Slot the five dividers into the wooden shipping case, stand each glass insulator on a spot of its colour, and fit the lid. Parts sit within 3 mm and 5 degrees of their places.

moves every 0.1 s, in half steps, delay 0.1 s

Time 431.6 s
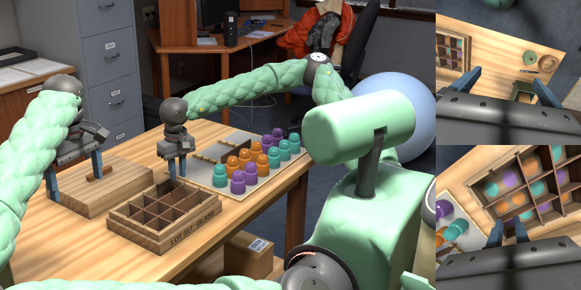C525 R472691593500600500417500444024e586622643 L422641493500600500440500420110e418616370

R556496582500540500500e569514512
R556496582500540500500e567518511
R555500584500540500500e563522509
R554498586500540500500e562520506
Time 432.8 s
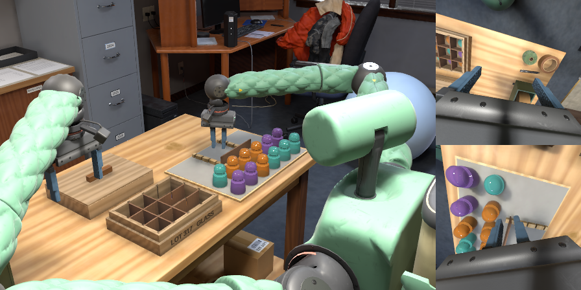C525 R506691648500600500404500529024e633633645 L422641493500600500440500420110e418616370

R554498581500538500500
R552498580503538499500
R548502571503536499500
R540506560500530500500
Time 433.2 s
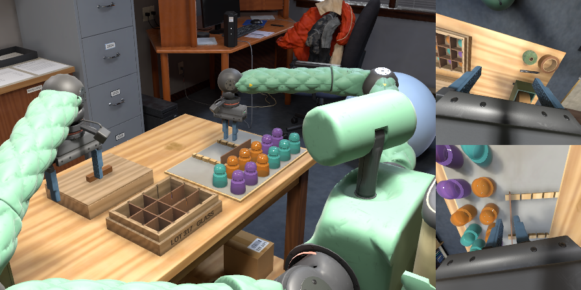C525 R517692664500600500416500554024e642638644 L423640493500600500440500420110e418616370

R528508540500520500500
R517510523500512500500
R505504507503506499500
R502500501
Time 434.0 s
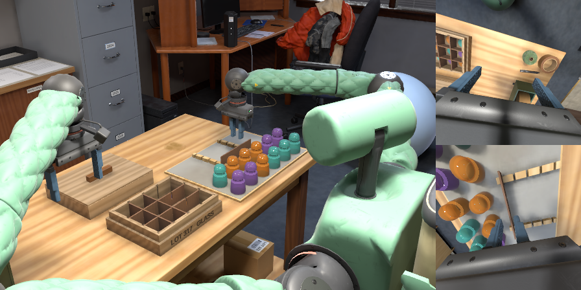C525 R521694671500600500422500563024e645640644 L422641493500600500440500420110e418616370

R497522496e486502504
R500538496e486510506
R500548496e486510506
R502550496
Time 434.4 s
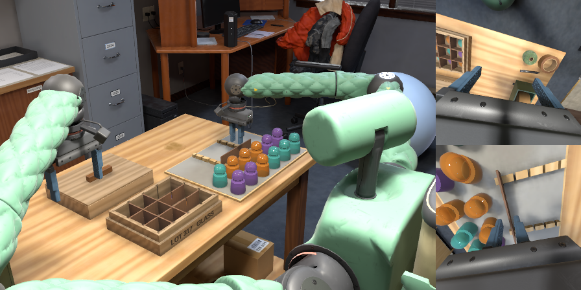C525 R520702671500600500422500563024e645641644 L422641493500600500440500420110e418616370

R502546496
R501532498
R499520497500500500476
R499506497
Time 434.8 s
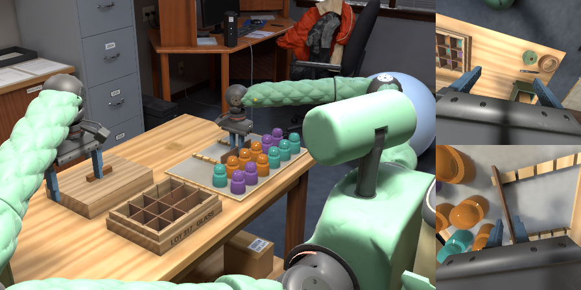C525 R520709671500600500422500563024e644643645 L422641493500600500440500420110e418616370

R500502496
hold
R502498496
hold
hold
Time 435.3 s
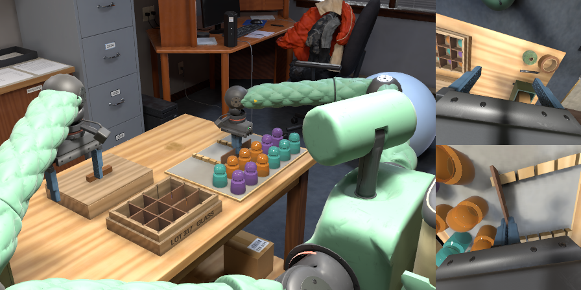C525 R520710670500600500422500563003e644644645 L422641493500600500440500420110e418616370

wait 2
R502480496
R502458496
R500424496
R499404493500498500500e485470499
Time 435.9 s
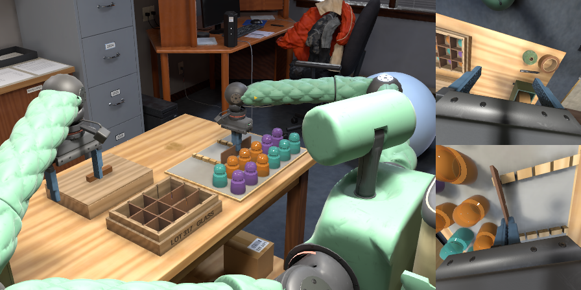C525 R520705670500600500422500563003e645643644 L422641493500600500440500420110e418616370

R489402478500490500500e478464499
R479416464500480500500e468462501
R466438445500470500500
R461460434500464500500
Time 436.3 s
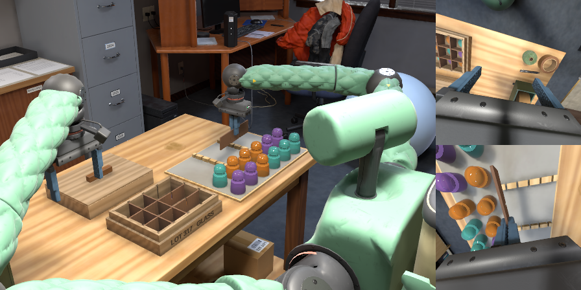C525 R516686664500600500415500552003e642636644 L422641493500600500440500420110e418616370

R459480428500462500500
R458490425500462500500
R458496425500462500500e447480506
R458496425500460500500e445478505
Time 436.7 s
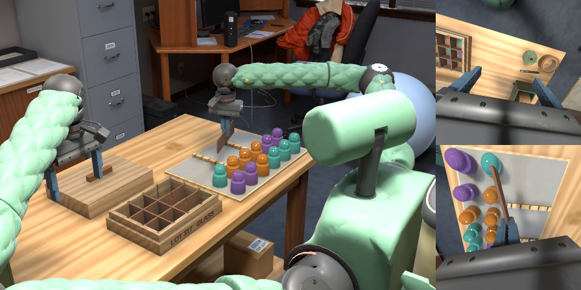C525 R508684649500600500404500527003e634632645 L422641493500600500440500420110e418616370

R458496425500462500500e445480505
R458496425500462500500e443484506
R457496427500462500500e441484505
R459496428499462502500e440484502
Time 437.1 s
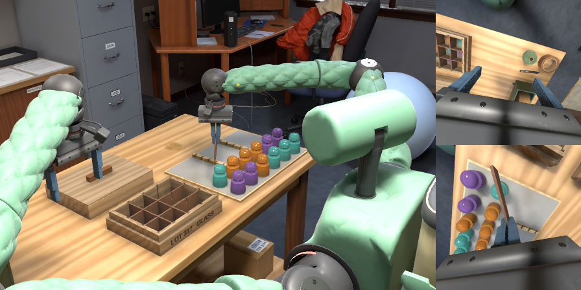C525 R500684637500600500400500504003e627629645 L422641493500600500440500420110e418616370

R459496428499462502500
R459496428500462500500
R459496428500462500500
R460498426500462500500e430488499
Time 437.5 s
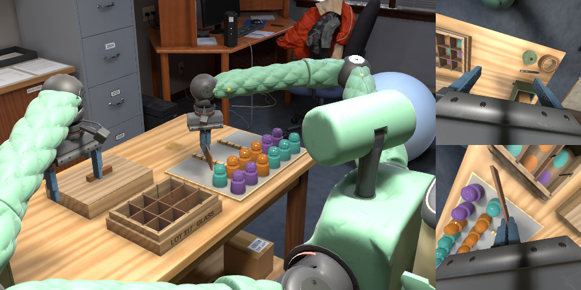C525 R490684620500600500404500473003e614626645 L422641493500600500440500420110e418616370

R459496428500462500500e431486497
R457496427500460500500e428486495
R459498428497462501500e429488494
R459500428499462502500e425492492
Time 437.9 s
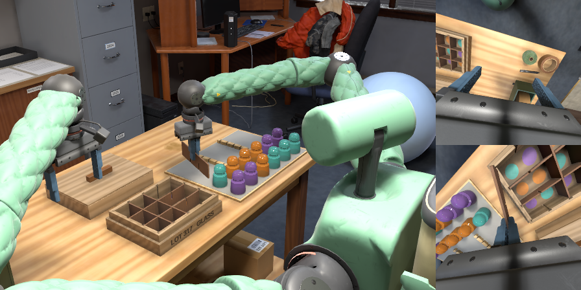C525 R482684607500600500413500450003e605623645 L422641493500600500440500420110e418616370

R461502429500462500500e425494492
R461508429500462500500e423498491
R465518438500466500500e430504492
R471528448499472502500e436514493
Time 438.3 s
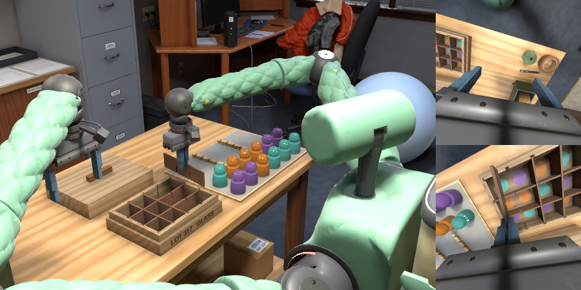C525 R474685593500600500430500429003e591620643 L422641492500600500440500420110e418616370

R484530471499484502500e459514496
R495524488e475518500
R502514496500498500500e486512501
R504504500
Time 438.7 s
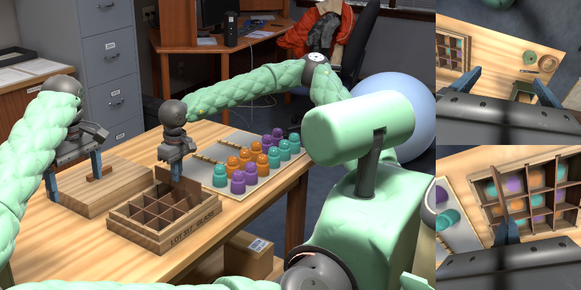C525 R470692587500600500437500422003e583622642 L422641492500600500440500420110e418616370

hold
hold
R502510501
R502522501
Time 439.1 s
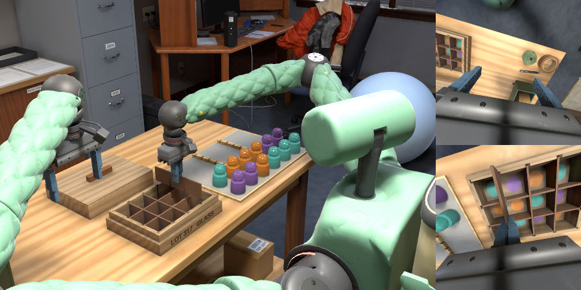C525 R470692587500600500438500422003e583622642 L422641492500600500440500420110e418616370

R502524501
R502516501499500502500
R503514499
R503514499
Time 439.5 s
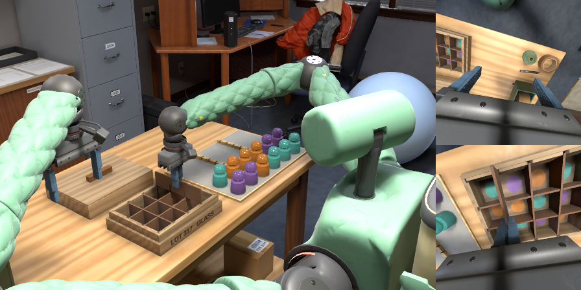C525 R470697588500600500437500422003e583625643 L422641492500600500440500420110e418616370

R503518499
R503524499
R503530499e486516501
R502530501e486516501
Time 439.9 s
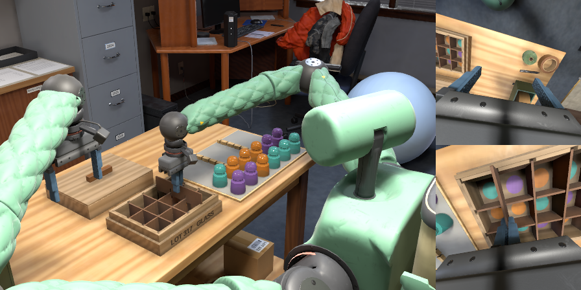C525 R470702588500600500437500422003e582627643 L422641492500600500440500420110e418616370

R502530501e486516501
R503528499
R503524499
R503518499
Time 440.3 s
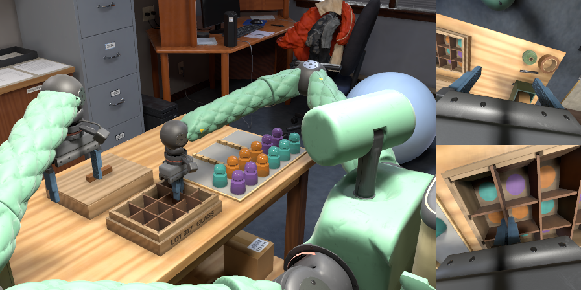C525 R470709588500600500437500422003e581630644 L422641492500600500440500420110e418616370

R503510499
hold
hold
R502498501500500500521
hold
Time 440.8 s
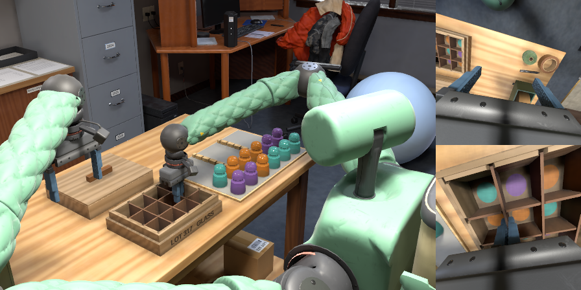C525 R470710588500600500437500422003e581630644 L422641492500600500440500420110e418616370

hold
hold
R503494499
R503480499
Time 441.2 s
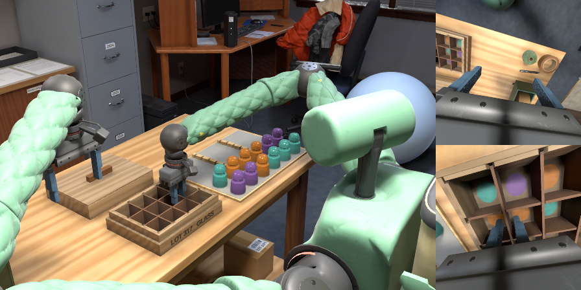C525 R470710588500600500437500422024e581630644 L422641492500600500440500420110e418616370

R503462499
R505438503500502500500e505480496
R512422511500506500500e514470494
R525426525500516500500
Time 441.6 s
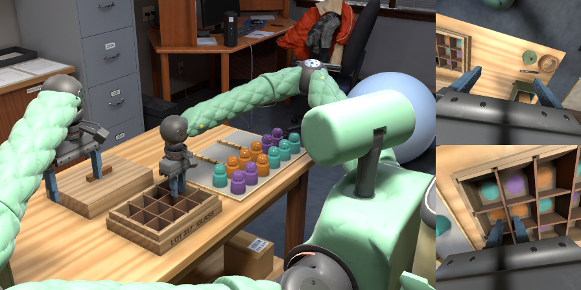C525 R471699588500600500436500423024e584626643 L422641492500600500440500420110e418616370

R539442541500526500532
R550462554500532500500
R558478561500536500500e568504509
R558490561500538500500e566508508
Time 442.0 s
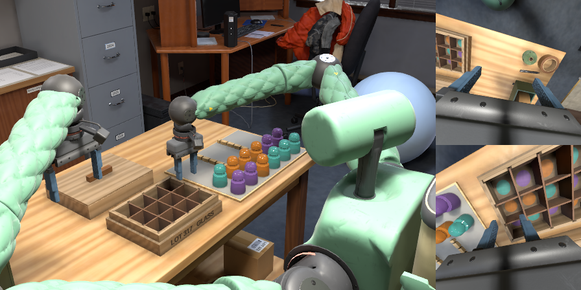C525 R480691598500600500421500438056e597624645 L422641492500600500440500420110e418616370

R556494560500538500500e564512507
R556498560500536500500e562518506
R556500560500536500500e562516504
R556500560500538500500e562520504
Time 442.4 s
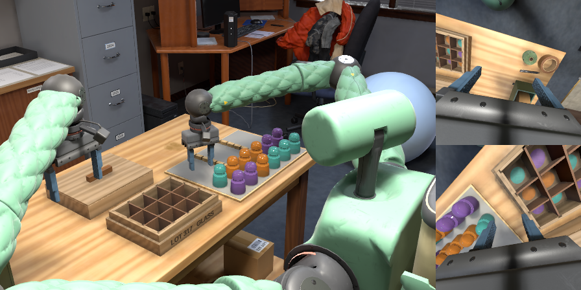C525 R491691611499600499408499461056e613627646 L422641493500600500440500420110e418616370

R556500557501536498500
R551504552501532498500
R544506544500528500500
R531510530500520500500
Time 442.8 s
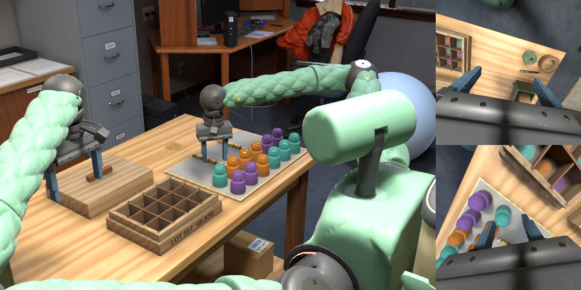C525 R502692622500600499401500484056e626632646 L422641493500600500440500420110e418616370

R518510517500512500500
R508506506
hold
hold
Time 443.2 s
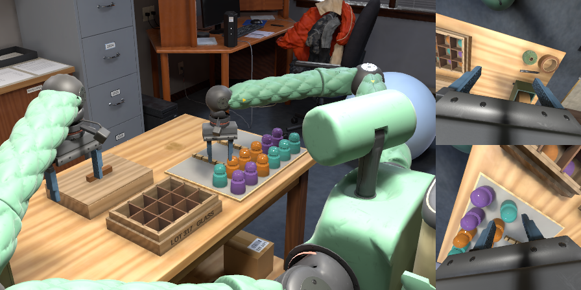C525 R504694624500600499401500489056e629633646 L422641493500600500440500420110e418616370

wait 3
R499496497
R497496496
hold
hold
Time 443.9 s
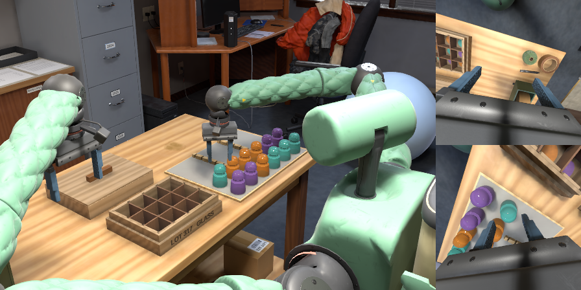C525 R503694624500600499401500489056e628633646 L422641493500600500440500420110e418616370

hold
R503508499
R503520499503500499500e487500502
R501532498e485502503
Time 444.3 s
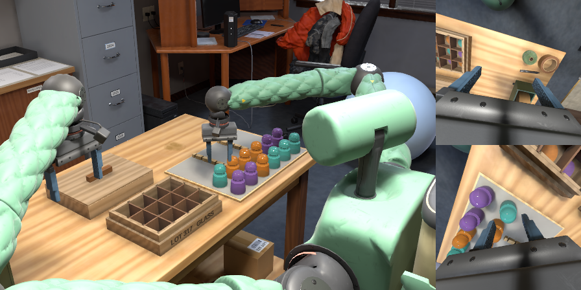C525 R504695624500600499401500489056e628633646 L422641493500600500440500420110e418616370

R501534498
R501528498
R503516499500500500460
R501506498500500500460
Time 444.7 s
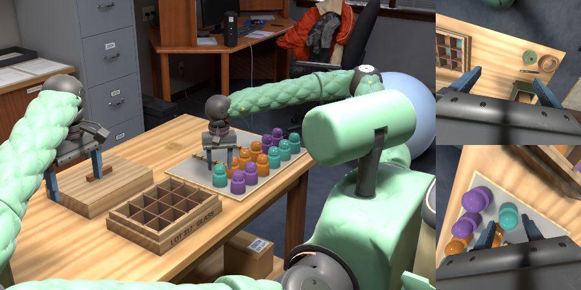C525 R503702624500600500401500489056e628635646 L422641493500600500440500420110e418616370

R501502498500500500460
hold
R501498498500500500460
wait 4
R501480498
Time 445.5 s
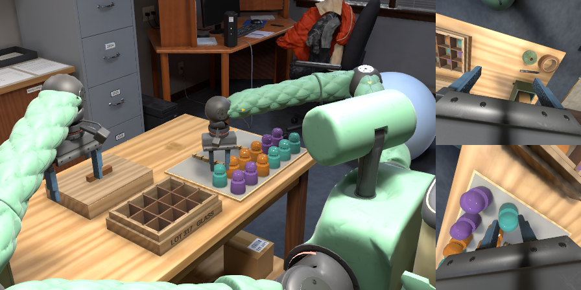C525 R503703624500600500401500489040e627635647 L422641493500600500440500420110e418616370

R501458498
R501426498e496476495
R499406493e492466494
R491402479e479460493
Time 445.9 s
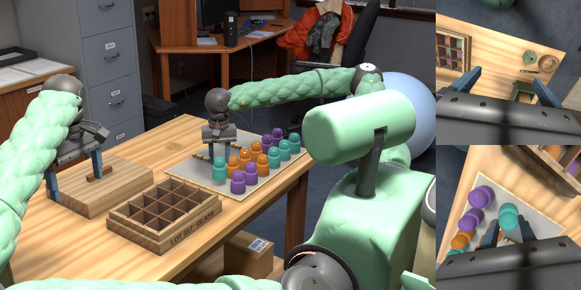C525 R503691624500600500401500489040e628631646 L422641493500600500440500420110e418616370

R478414461e462460495
R463438437e441460496
R453460418e425462496
R447476408e415460493
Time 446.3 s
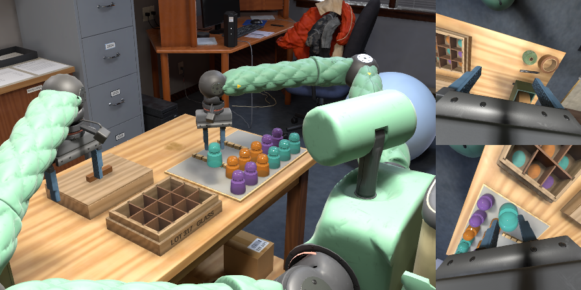C525 R497678613501600500401501489040e619623644 L422641493500600500440500420110e418616370

R446486405e409466492
R447494404e406468488
R445498403e403470487
R445496403e400470483
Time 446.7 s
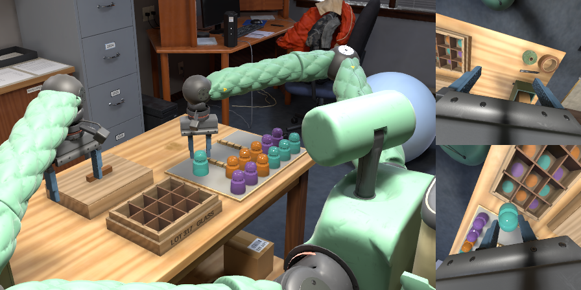C525 R485677594501600500401501489040e602615642 L422641493500600500440500420110e418616370

R444496402e398472479
R446498405e400476476
R446498405e398478470
R447496408e400478467
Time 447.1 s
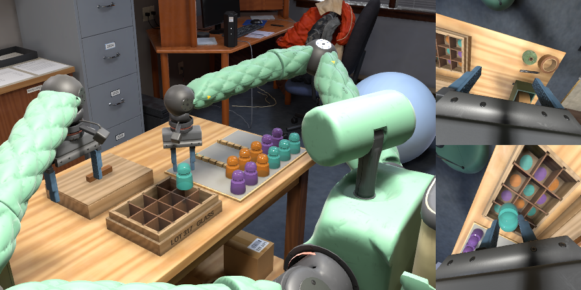C525 R475677576501600500401501489040e587610638 L422641492500600500440500420110e418616370

R447496404e397480463
R447500404e397484459
R451506413e404492460
R460520431e419504468
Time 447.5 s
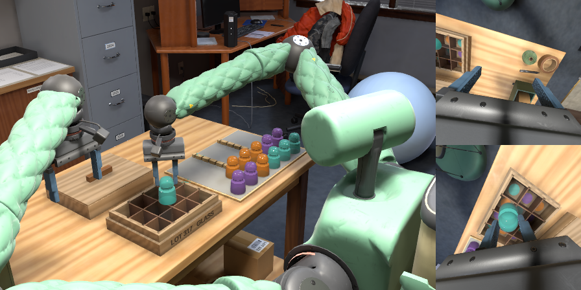C525 R462678554501600500401501489040e562604628 L422641492500600500440500420110e418616370

R474532452e436512479
R486534475
R498524492
R503512499
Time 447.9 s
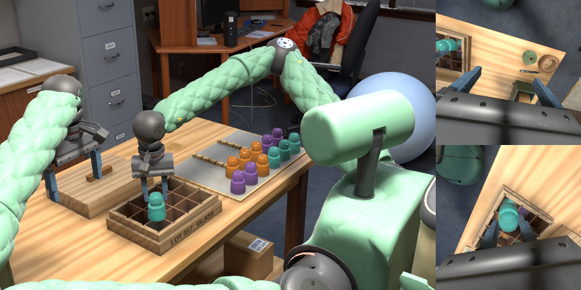C525 R458684547501600500401501489040e554605625 L422641493500600500440500420110e418616371

hold
hold
hold
hold
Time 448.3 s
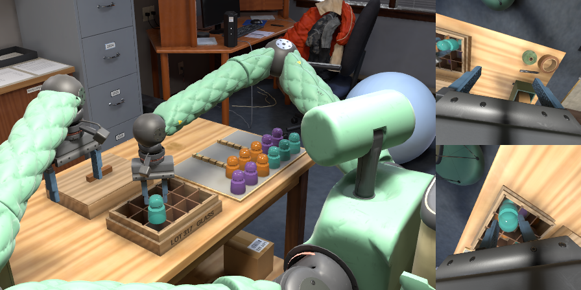C525 R458685547501600500401501489040e554606625 L422641492500600500440500420110e418616370

hold
R505498503
R504498505
hold
R504496502
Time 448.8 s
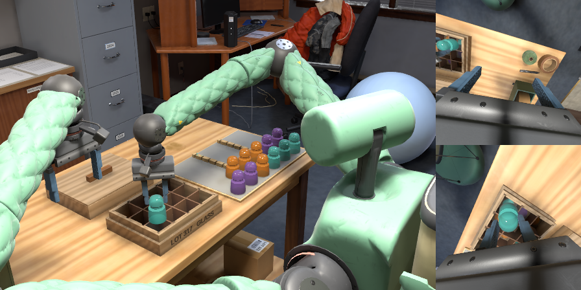C525 R458685548501600500401501489040e554606626 L422641492500600500440500420110e418616370

hold
hold
R503508499
R505518498
R505526498
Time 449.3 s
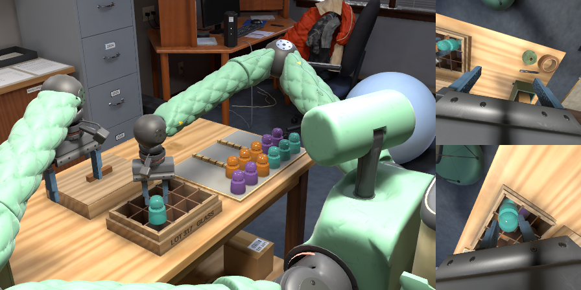C525 R458687548501600500401501489040e554606626 L422641492500600500440500420110e418616370

R504526500
R502534501e484520500
R502542501e481522501
R503544499
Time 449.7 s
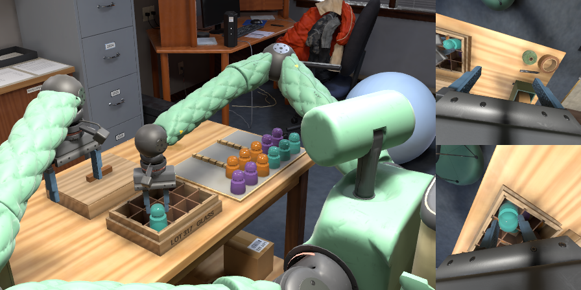C525 R458696548501600500401501489040e552610627 L422641492500600500440500420110e418616370

R504540502
R504530502
R503516499
R503506499
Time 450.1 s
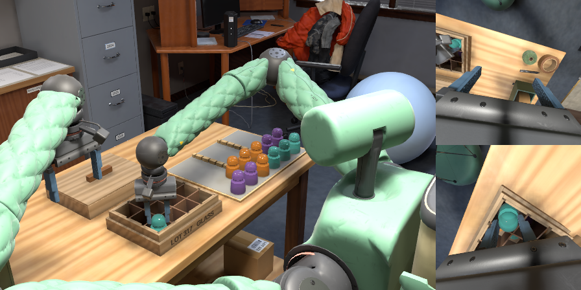C525 R458703548501600500401501489040e550614627 L422641492500600500440500420110e418616370

hold
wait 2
R502496501
hold
hold
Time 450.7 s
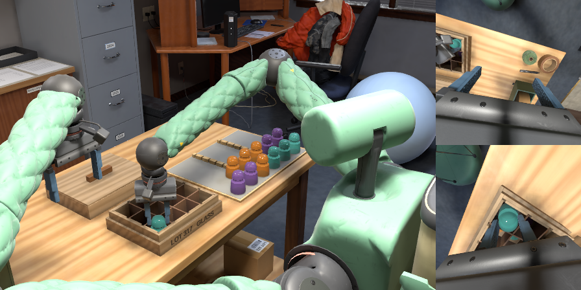C525 R458703548501600500401501489040e550614627 L422641492500600500440500420110e418616370

hold
R503498499500500500516
hold
hold
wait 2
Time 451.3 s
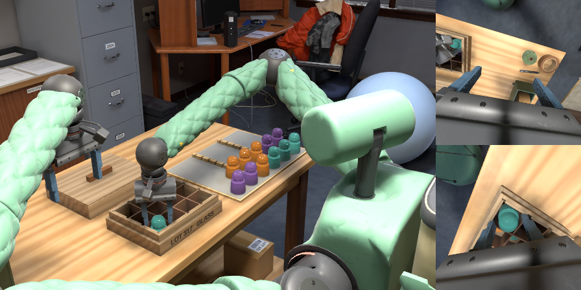C525 R458703548501600500401501489056e550614627 L422641492500600500440500420110e418616370

R504484502
R504466500
R513452509
R527448526
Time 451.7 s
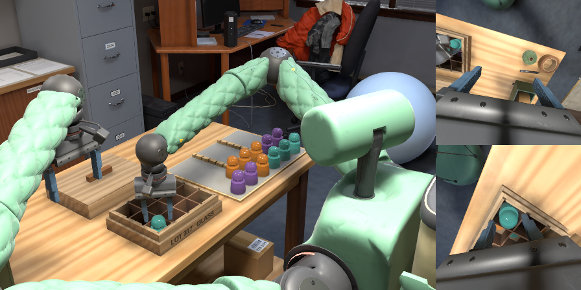C525 R458699548501600500401501489056e551613627 L422641492500600500440500420110e418616370

R548454551e565492526
R567468570e586498535
R580482584
R584492586
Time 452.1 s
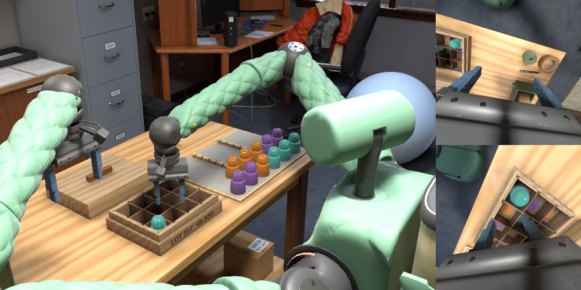C525 R469691559500600500401500489056e565610632 L422641492500600500440500420110e418616371

R582498585e605532541
R583498587e611530534
R582496585e610528527
R582496585e610534523
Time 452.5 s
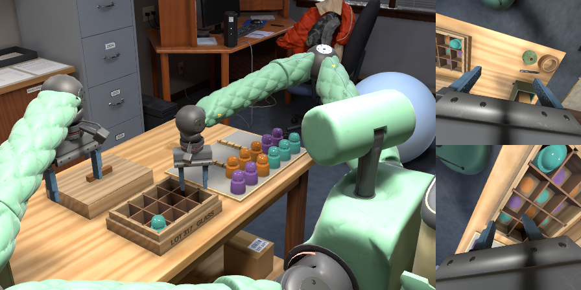C525 R487691579500600500401500489056e596617642 L422641492500600500440500420110e418616370

R582498585e612536519
R581498586e608542515
R583498587e612544510
R582500585e606548505
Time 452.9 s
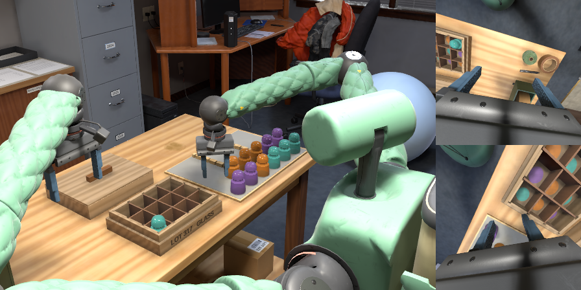C525 R504691597500600500401500489056e620625645 L422641493500600500440500420110e418616370

R575502576e593546500
R563506568e576542498
R546508550e551532498
R528510529e528518499
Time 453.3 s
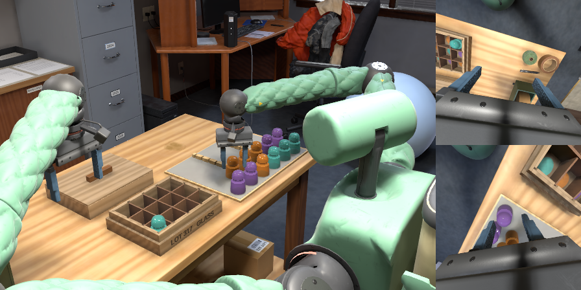C525 R517692611500600500401500489056e639634644 L423640493500600500440500420110e418616370

R512508511
R505502503502500501500
hold
hold
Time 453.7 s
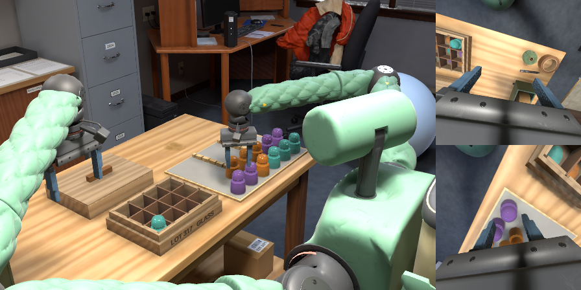C525 R519694613500600500401500489056e641635644 L422641493500600500440500420110e418616370

hold
hold
R499498497
R498496495
R498496495
